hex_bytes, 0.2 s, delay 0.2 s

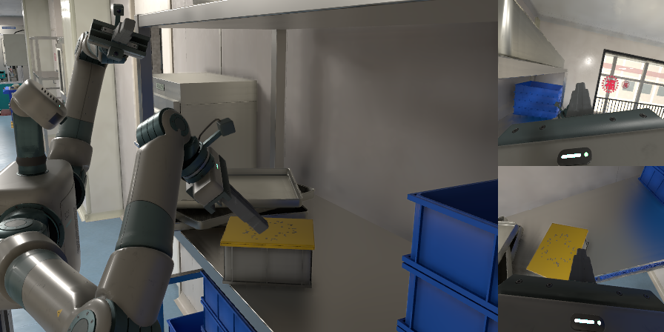R 21 338 873, 63 73 28, 12 27 -96, 0. L -245 -28 1038, 39 -19 -90, -90 -31 -32, 0. Camera 479, 0 25 97, 100 0 0

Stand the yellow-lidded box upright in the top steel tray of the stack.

800800800800800800FF768D67691B944788804FF2
